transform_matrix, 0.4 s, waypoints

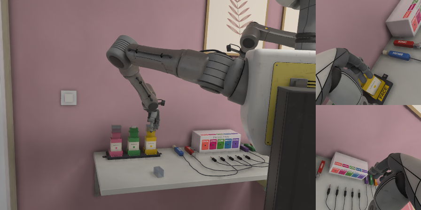R 611 93 456, 0 0 -100, 100 0 0, 104, tips 9 -10 133, 25 112 135, 7 113 135, -11 113 131. L 669 500 186, 1 0 -100, -99 12 -1, 50, tips 13 -17 134, 26 -84 135, 7 -84 135, -11 -44 71. Camera -765 304 563, 98 12 -17, 13 -99 5
right matrix: 0.000 1.000 -0.003 0.611 1.000 0.000 -0.002 0.093 -0.002 -0.003 -1.000 0.456; gripper: 0.104; thumb: 0.009 -0.010 0.133; index: 0.025 0.112 0.135; middle: 0.007 0.113 0.135; ring: -0.011 0.113 0.131
left matrix: -0.117 -0.993 0.013 0.669 -0.993 0.117 -0.002 0.500 0.000 -0.013 -1.000 0.186; gripper: 0.050; thumb: 0.013 -0.017 0.134; index: 0.026 -0.084 0.135; middle: 0.007 -0.084 0.135; ring: -0.011 -0.044 0.071

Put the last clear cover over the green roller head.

right matrix: 0.000 1.000 -0.003 0.611 1.000 0.000 -0.003 0.093 -0.003 -0.003 -1.000 0.455
left matrix: -0.549 -0.836 0.003 0.572 -0.836 0.549 -0.007 0.471 0.004 -0.006 -1.000 0.129; gripper: 0.051; middle: 0.007 -0.085 0.135
